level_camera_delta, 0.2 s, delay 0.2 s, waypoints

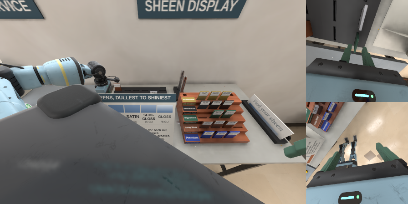R 362 244 41, 0 100 0, 84 0 -54, 110. L -291 479 478, 0 100 0, 0 0 -100, 31. Base. Head 33 47. Camera 588, 0 73 68, 100 0 0

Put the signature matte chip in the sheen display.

R500501500 L500530502500499500500 B500500500
